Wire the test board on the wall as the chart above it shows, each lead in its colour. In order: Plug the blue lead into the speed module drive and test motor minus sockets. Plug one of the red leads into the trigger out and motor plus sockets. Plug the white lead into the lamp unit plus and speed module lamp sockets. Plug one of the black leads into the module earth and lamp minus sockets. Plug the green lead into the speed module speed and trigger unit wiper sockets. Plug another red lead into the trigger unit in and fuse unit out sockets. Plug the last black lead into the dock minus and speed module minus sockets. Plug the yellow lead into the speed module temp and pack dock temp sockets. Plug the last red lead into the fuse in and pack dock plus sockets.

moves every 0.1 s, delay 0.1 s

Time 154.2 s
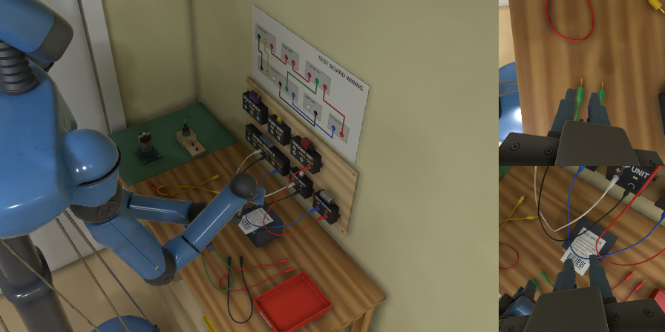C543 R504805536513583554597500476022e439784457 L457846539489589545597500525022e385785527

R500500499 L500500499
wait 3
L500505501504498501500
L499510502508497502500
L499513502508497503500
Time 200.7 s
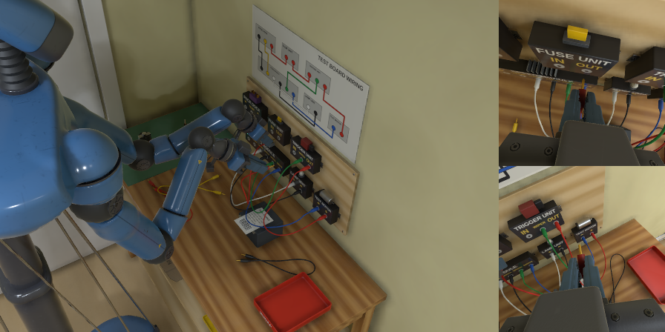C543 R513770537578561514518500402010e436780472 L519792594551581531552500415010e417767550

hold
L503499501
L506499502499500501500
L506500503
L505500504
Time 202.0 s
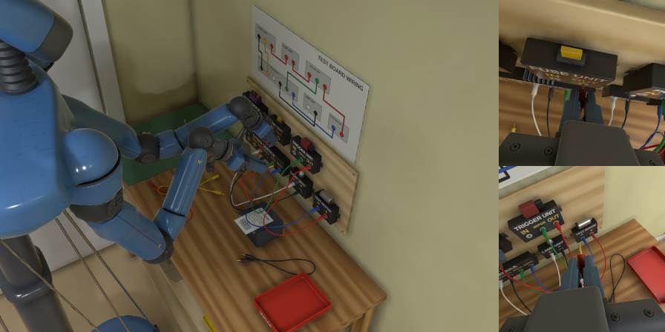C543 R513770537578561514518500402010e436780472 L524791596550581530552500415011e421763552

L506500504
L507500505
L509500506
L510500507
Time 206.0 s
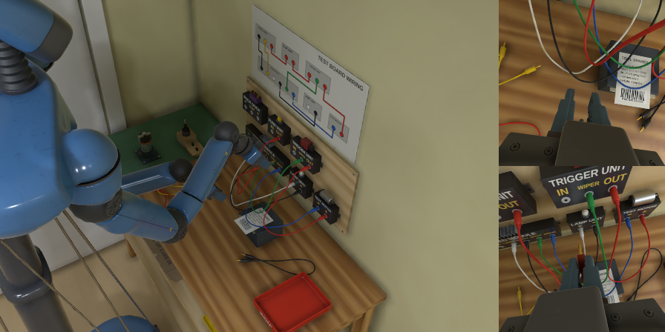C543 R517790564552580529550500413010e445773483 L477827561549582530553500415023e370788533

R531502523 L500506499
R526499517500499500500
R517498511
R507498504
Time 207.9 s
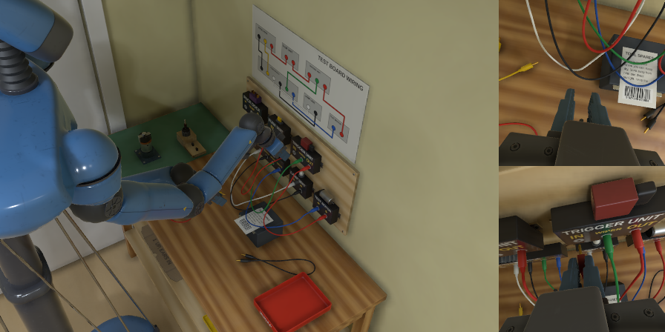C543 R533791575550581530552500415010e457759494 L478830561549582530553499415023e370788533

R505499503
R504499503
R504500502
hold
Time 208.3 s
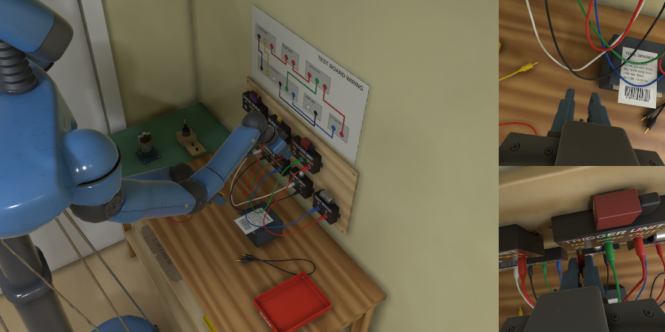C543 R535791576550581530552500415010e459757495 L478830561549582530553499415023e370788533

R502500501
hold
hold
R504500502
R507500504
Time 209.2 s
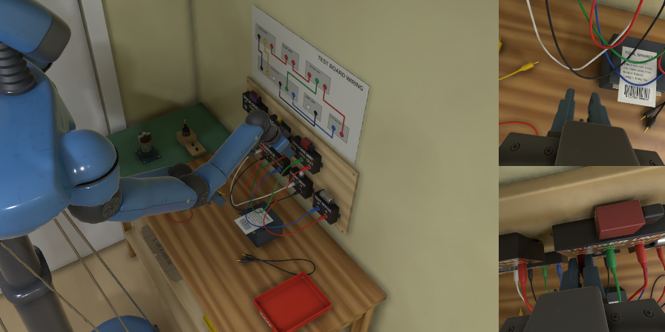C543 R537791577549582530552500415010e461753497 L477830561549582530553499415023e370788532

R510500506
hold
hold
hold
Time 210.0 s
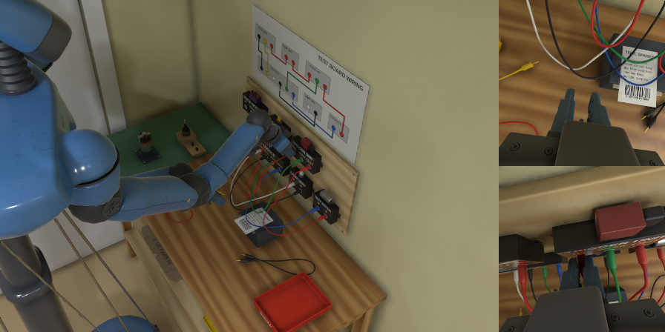C543 R537791578549582530552500415010e461753497 L477830561549582530553500415023e370788533

R499500499
R499500499
hold
hold
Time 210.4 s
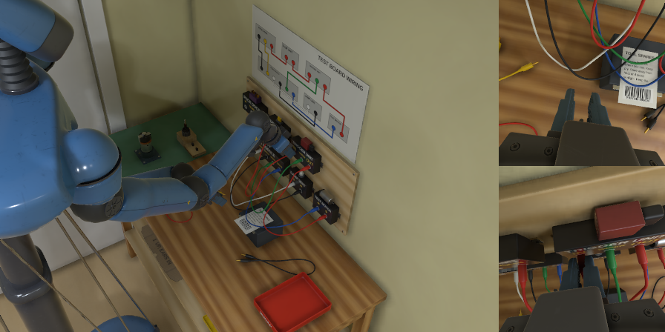C543 R537791578550581530552500415010e460755496 L478830561549582530553500415023e370788533

R499500499500500500510
R499500499500500500507
hold
hold
R498498499
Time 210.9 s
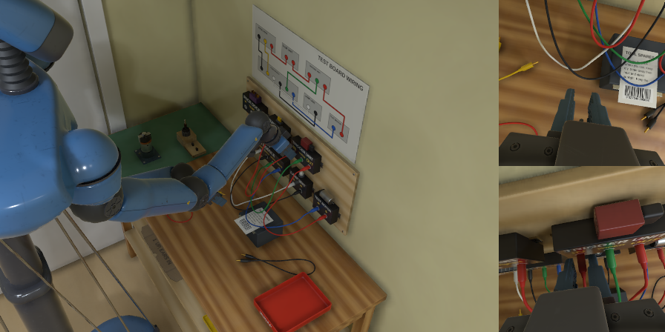C543 R537791577550581531552500415020e460755496 L478830561549582530553500415023e370788533

R495495497 L498500503499496502500
R489492493 L495500505497492504500
R478491486 L492501507495488505500
R467492479 L490501508495486507500
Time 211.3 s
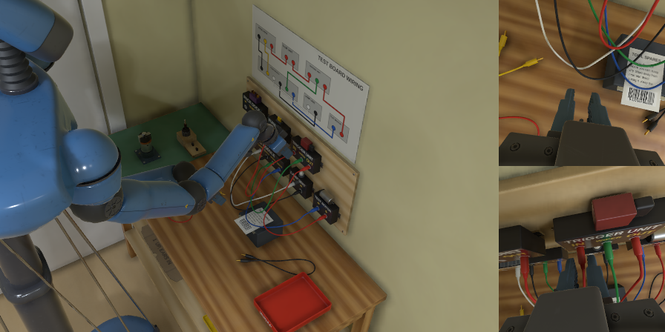C543 R534790576550581531552500415017e458757495 L477830562545584531558500418023e372788533

R461494474499497501500 L490501508494485507500
R461495473499494501500 L490501507493484507500
R470498477498489502500 L490501507493484506500
R480500483497485503500 L491501508493485506500
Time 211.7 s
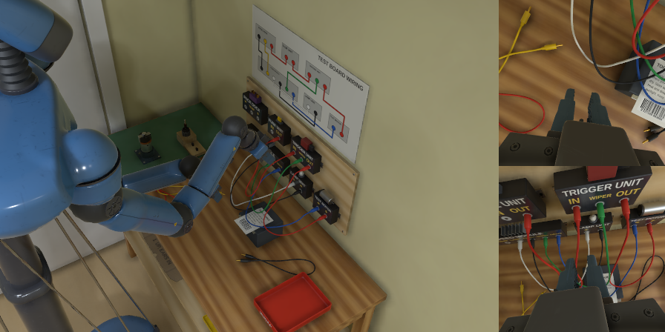C543 R517786564547582533558500419017e449769486 L472831566526591531577500436023e377787534

R489501487497483504500 L492501508492485506500
R493501490497482504500 L492501508491485505500
R494501490496482503500 L491501507491485504500
R493500490496483502500 L491501506492484504500
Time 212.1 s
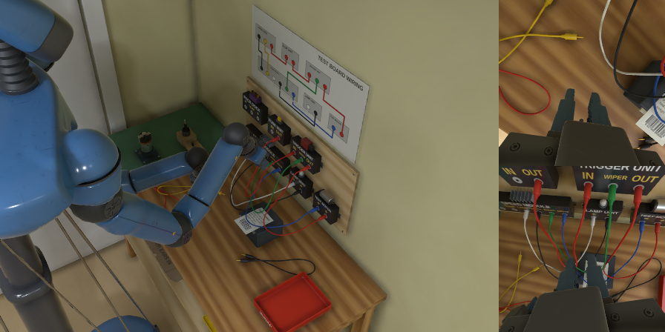C543 R512787559533586540577500436017e448773480 L468832570512596524589500455023e383786536

R493500489496483502500 L491501506492484503500
R493501489496482502500 L491500506491485503500
R493503489496482502500 L492500506490485502500
R494505489496483502500 L493501506491485502500
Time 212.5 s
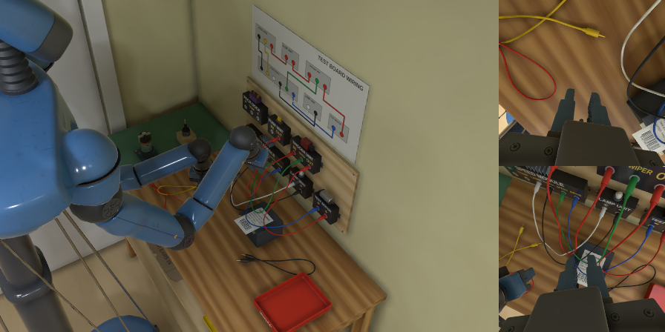C543 R509787554519589542591499459017e451773477 L464832573503599512597500478023e387784540

R494507489496483502500 L493500507491485501500
R494509488496483501500 L493499507491485500500
R493510488495482501500 L493500506490484500500
R493512488495482501500 L493500505490484500500
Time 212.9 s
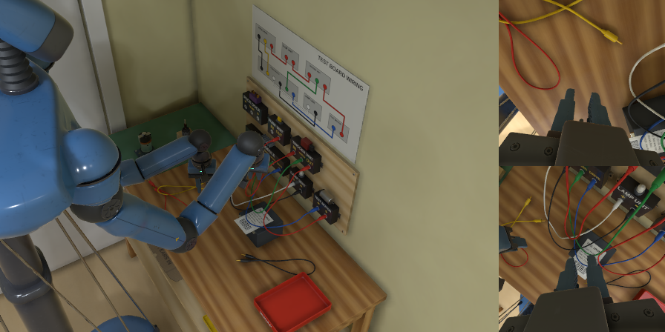C543 R506791549506592539599500485017e452773475 L461832576501600498600499501023e389783543

R494513488496483500500 L494500506491485499500
R494515488496483500500 L494500506491485498500
R495516488495483499500 L494500506491485498500
R494515487495482499500 L494500506491485497500
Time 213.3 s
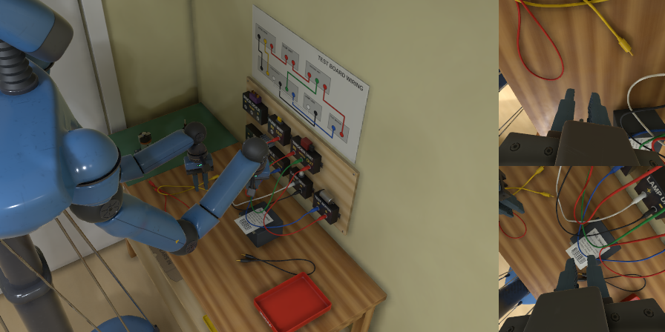C543 R503796545497594534600500509017e453774474 L459832578503599486598500522023e388783547

R494515487496482499500 L495499507492485497500
R495515487496483499500 L496499506493487497500
R495515487496483498500 L497500503495492498500
R495515488496483498500 L498500501498496499500
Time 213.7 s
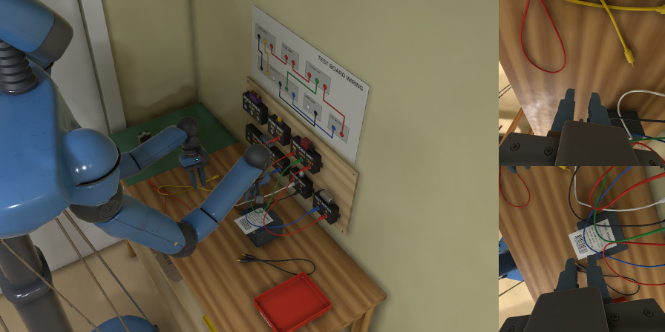C543 R501803539490596526594500535017e452775472 L457832581512596475590500543023e386783549

R495515488496483498500
R495515487496482498500
R495515487497482497500 L500500500
R496515488497483497500
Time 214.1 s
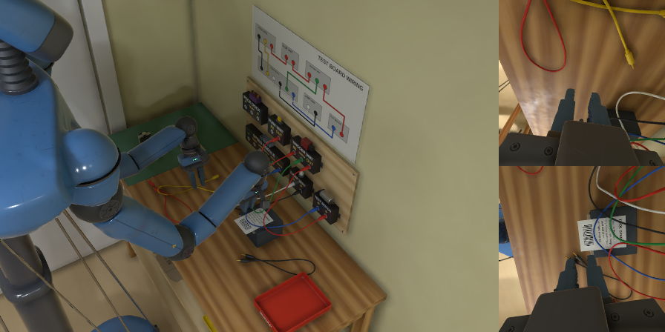C543 R498811533487598516579500562017e451776471 L456832581513596474589500546023e385784549

R496515488497483497500
R496515487497482497500
R496515488497482496500
R496515488497483496500
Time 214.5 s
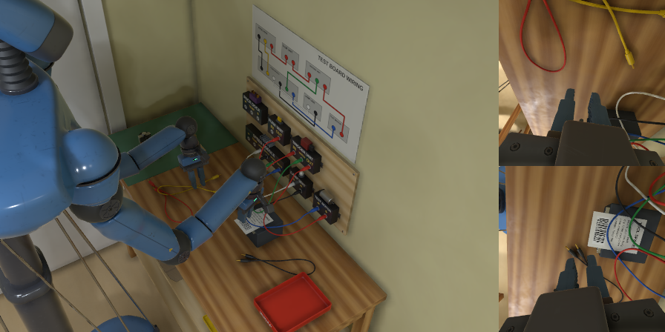C543 R497817528488599510562500578017e448778469 L456832581513596474589500546023e385784549

R496515488498483496500
R497514488498483496500
R497515488498483496500
R497516488499482496500
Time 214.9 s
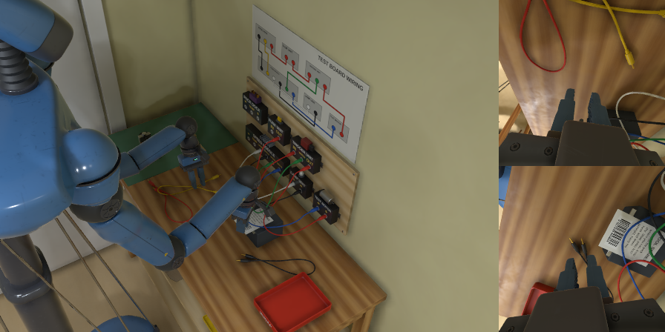C543 R495824522493600503536500593017e444780466 L456832581513596474589500546023e385784549

R496520488499483496500
R497526490499484496500
R498534493500488497500
R499539495500492498500
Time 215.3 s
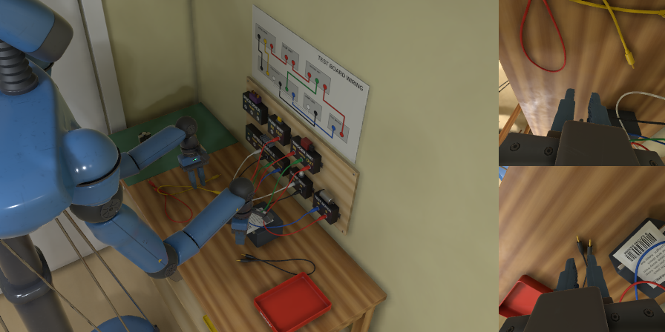C543 R494835518498600500512500599017e439783462 L456832581513596474589500546023e385784549

R499535497
R499526499
R500514500
R500504500
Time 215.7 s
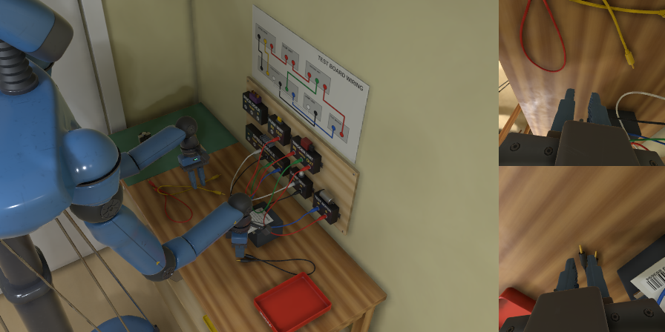C543 R493848517499600500507500600017e438784460 L457832581513596474589500546023e385784549

hold
hold
R500507500
R500516500500500499500
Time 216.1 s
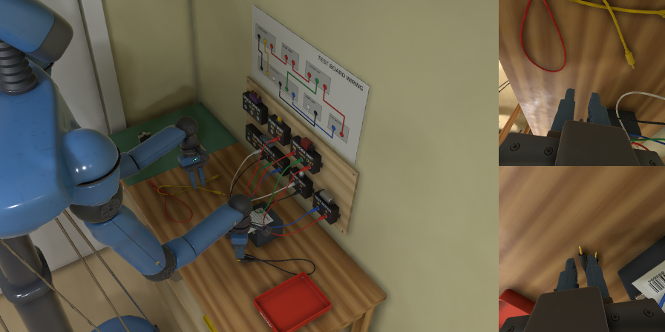C543 R493849517499600500507500600017e438784460 L456832581513596474589500546023e385784549

R500519500
R500518500
R500515500
R500510500
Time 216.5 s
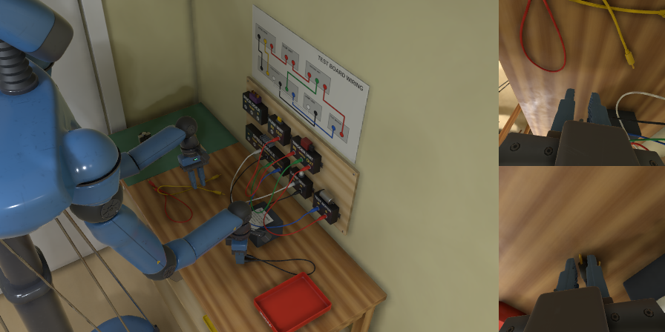C543 R493857517500600500507500600017e438783461 L457832581513596474589500546023e385784549

R500505500
hold
hold
R500500499500500500483
hold
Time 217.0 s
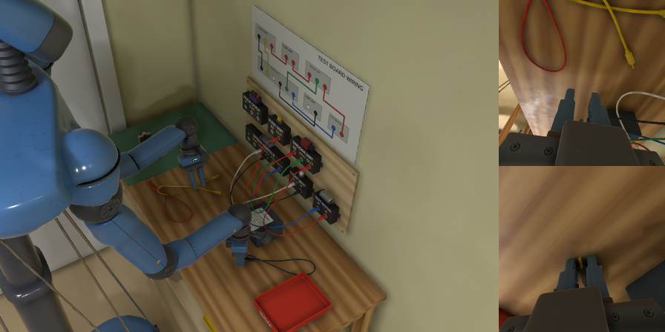C543 R493859517500600500507500600017e439783461 L456832581513596474589500546023e385784549

hold
hold
hold
hold
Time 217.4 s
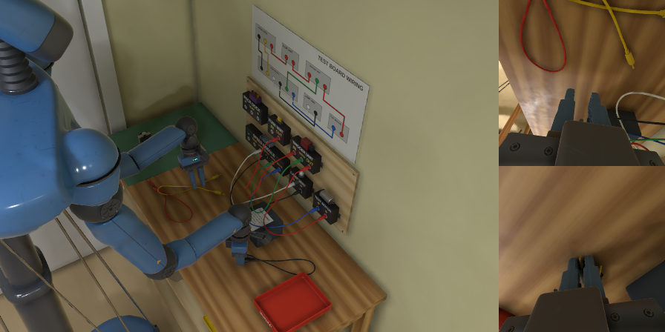C543 R493859517500600500507500600011e439783461 L456832581513596474589500546023e385784549

R500494500
R500482500
R500469501
R499458500
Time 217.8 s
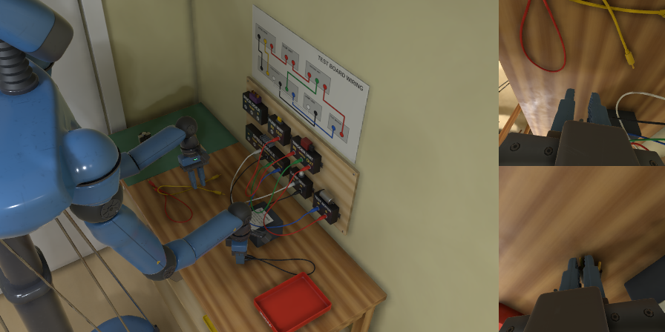C543 R493856517500600500507500600010e438784460 L457832581513596474589500546023e385784549

R499455500500503501500
R499458500500508502500
R499469500500513504500
R499484500501515506500
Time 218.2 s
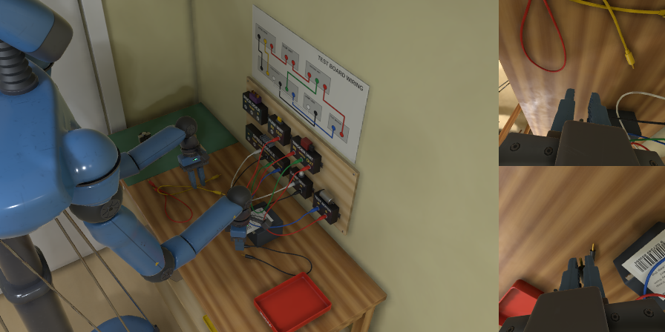C543 R493839517500600500511500599010e438784459 L456832581513596474589500546023e385784549

R499495501502516508500
R498498501503515510500
R497499501504514512500
R497499501505513512500
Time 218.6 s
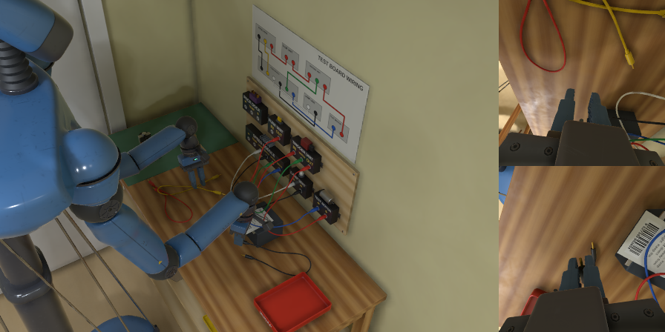C543 R492833517488599505535500594010e441783460 L457832581513596474589500546023e385784549

R497499502506512512500
R497498503507512512500
R497495503507512512500
R497492504508512512500
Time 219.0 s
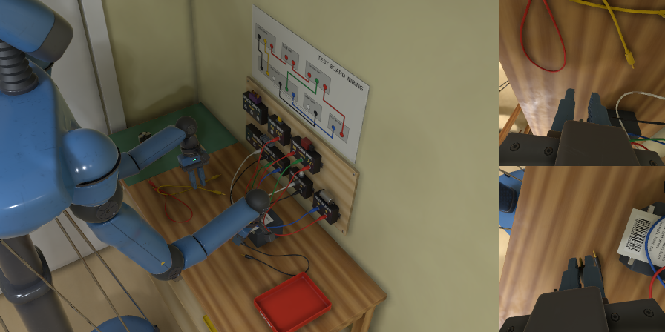C543 R491833518472594518553500585010e444782459 L456832581513596474589500546023e385784549

R497486506509512512500
R496481506509512511500
R495474507510511511500
R494469509511511511500
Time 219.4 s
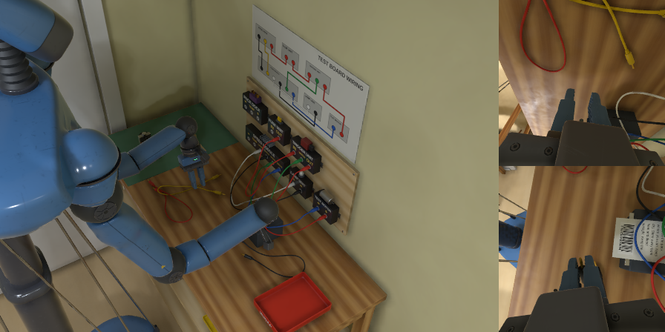C543 R490827520461585536568500574010e445782457 L457832581513596474589500546023e385784549

R494463510511510511500
R493458511511510511500
R493454511512510510500
R493452512513509509500
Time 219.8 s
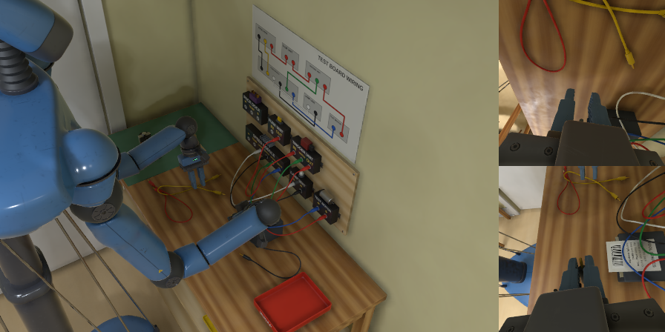C543 R487811525456571556579500562010e444783454 L456832581513596474589500546023e385784549

R494451512514509509500
R494451512514510509500
R494450512514510509500
R495450512515510508500
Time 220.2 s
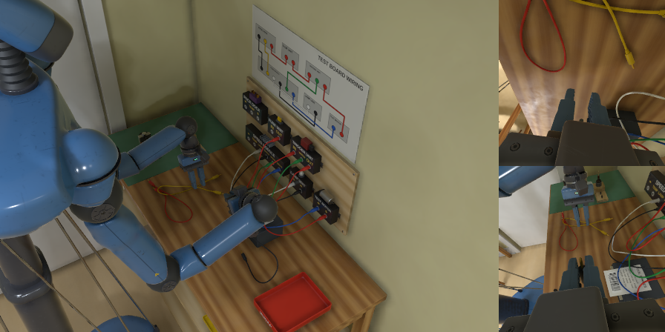C543 R485790530458552574587500549010e442784452 L456832581513596474589500546023e385784549

R495450511515510507500
R495450511515510506500
R495450511516510506500
R495450511516510505500
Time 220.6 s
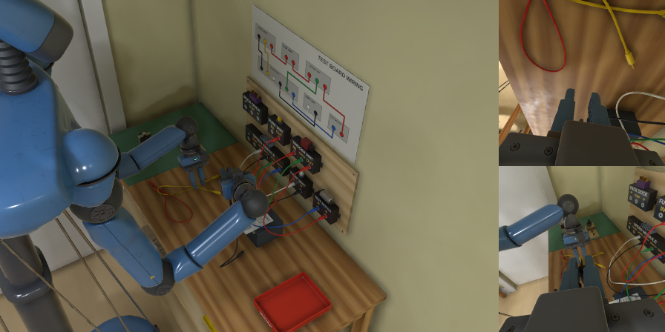C543 R482768535466530589593500536010e439785450 L457832581513596474589500546023e385784549

R496450511516510505500
R496450510516510504500
R496450510516510503500
R496450510516510503500
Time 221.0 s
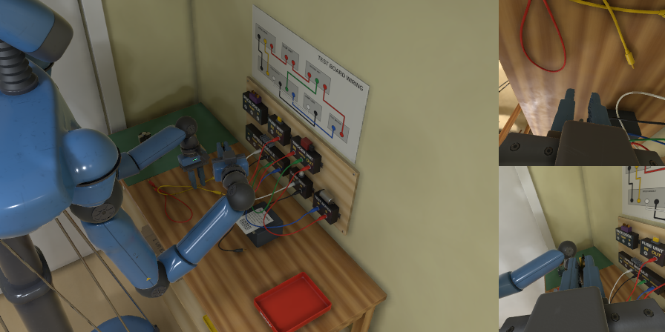C543 R481748539477509597597500523010e435786449 L456832581513596474589500546023e385784549

R497450509516510503500
R497450508516510502500
R496455508513509501500
R495463507507508500500
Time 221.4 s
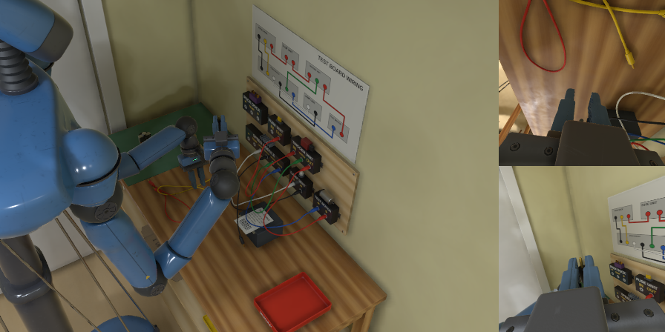C543 R479726543492485598600500508010e433786450 L456832581513596474589500546023e385784549

R496477506499506499500
R497493504489503499500
R497504503483501500500 L501500497497499498500
R498509502481500501500 L502500492492499495500
